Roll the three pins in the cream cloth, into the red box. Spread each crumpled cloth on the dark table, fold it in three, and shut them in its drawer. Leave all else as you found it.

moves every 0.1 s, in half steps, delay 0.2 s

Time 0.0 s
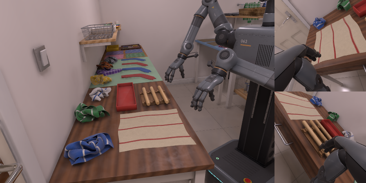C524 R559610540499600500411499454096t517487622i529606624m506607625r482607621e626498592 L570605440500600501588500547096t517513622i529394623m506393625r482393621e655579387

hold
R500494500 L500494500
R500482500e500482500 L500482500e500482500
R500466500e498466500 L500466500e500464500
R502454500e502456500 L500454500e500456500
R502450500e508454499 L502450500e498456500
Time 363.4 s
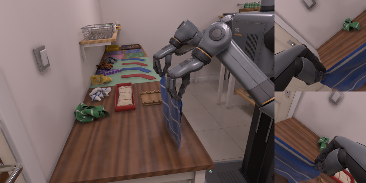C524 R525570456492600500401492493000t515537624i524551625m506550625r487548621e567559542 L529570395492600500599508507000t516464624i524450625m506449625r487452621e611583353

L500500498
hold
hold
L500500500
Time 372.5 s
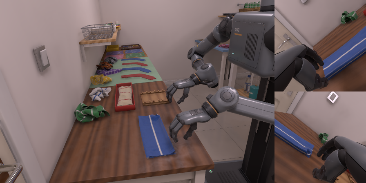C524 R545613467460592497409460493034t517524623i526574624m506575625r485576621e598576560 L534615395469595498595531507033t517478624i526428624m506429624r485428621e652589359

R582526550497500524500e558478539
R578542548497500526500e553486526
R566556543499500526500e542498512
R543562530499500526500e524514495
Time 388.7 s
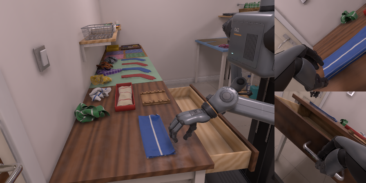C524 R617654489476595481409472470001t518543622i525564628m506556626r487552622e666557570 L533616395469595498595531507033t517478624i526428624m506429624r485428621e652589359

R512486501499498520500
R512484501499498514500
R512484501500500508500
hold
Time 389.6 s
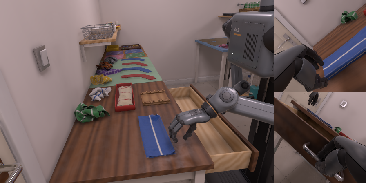C524 R616654489463591481414458471001t518541622i525562628m506555625r487551622e666560569 L533616395469595498595531507033t517478624i526428624m506429624r485428621e652589359

Rt500500499i500501500m500500499r500501499
Rt500500499i500501499m500500498r500500499
Rt500496500i500504499m500503499r500505500
Rt499488501i501509498m500508499r499509499
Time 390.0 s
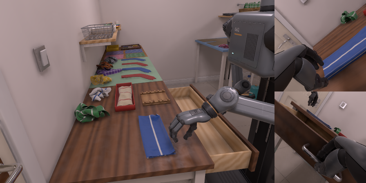C524 R617653489462590481414457470009t518538623i525566628m506560627r487556623e666559569 L534616395469595498595531507033t517478624i526428624m506429624r485428621e652589359

Ri501506497m500507498r499510498
Rt499494501i500499498
Ri500495499m500500499r500503499
Ri499495500m500498500
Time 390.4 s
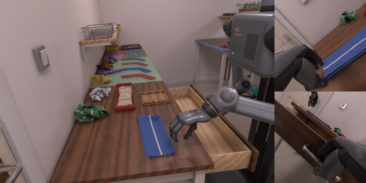C524 R618652489462590481414458470026t517527623i526572625m506568625r486566621e666559569 L534616395469595498595531507033t517478624i526428624m506429624r485428621e652589359

R500498500i500497500r500499500
R506488502i500497500
R512480505i500497500
R514476505
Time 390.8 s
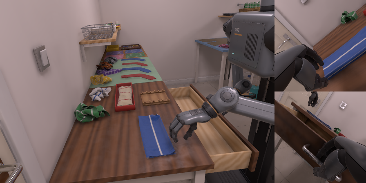C524 R618652489462590481414458470024t517527624i525568625m506566624r486567621e666559569 L534616395469595498595531507033t517478624i526428624m506429624r485428621e652589359

R512474505
R512476505i500501500
R512478505i500501500
R508486502
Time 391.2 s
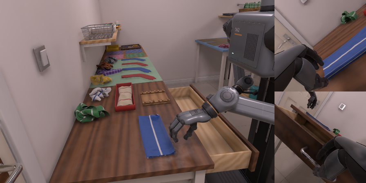C524 R621647490462590481414458470022t517527624i525565625m506566624r486566621e666555571 L534616395469595498595531507033t517478624i526428624m506429624r485428621e652589359

hold
hold
hold
R499484516498498510500t500495500i501505500m500505500r499506500 L498498500500504500500t500504500i500497500m500496500r500496500
R501468532495496520500t500491500i501509500m500509500r499509500 L496496500500506498500
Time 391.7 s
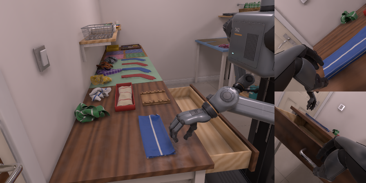C524 R622644490462590481414458470023t517527624i525566625m506566624r486566621e666552572 L534616395469595498595531507033t517478624i526428624m506429624r485428621e652589359

R498460538493494524500 L494496500500508498500t500503500
R496460538493494524500 L494498500500510498500
R494460534495494524500 L494498500500512498500
R495462530495494522500 L494496498500514498500
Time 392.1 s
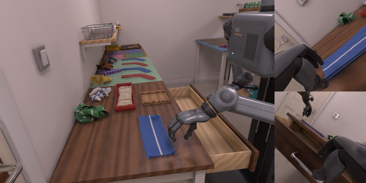C524 R621639495452585477421447469038t517520624i526574625m506574624r485574621e662548576 L533615395470595499595530504040t517481624i526426624m506425624r485425621e651588357

R493470522495494516500 L494496498500516496500
R489476514498494510500 L492496500500516496500
R478482503500494504500 L492498500500518496500
R466488496502494500500 L490498500498520496500
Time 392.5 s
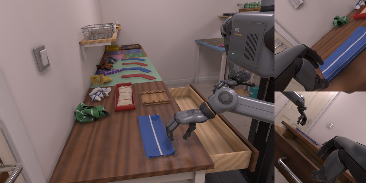C524 R620630502441575471432434468041t517518624i526575625m506575624r485575621e656542579 L531614395472596502596528492040t517481624i526425624m506425624r485424621e649584352

R447492488504492498500 L488498499498524494500
R431494483504492494500 L488496501498526494500
R415494476504494492500 L486496501498528494500
R405492474504494492500e480502505 L486498501498530494500
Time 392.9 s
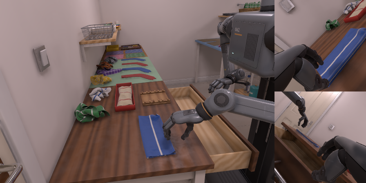C524 R610627500443576469434435463041t517518624i526575625m506575624r485575621e651540581 L529614395476597505594524476040t517481624i526425624m506425624r485424621e643578344

R401492472504492490500e478506505 L486498499498532494500
R401492470507492488500e470516503 L486498501498532492500
R405490470507490488500e470518503 L486498501498530492500
R411486472509488488500 L486500501498528494500
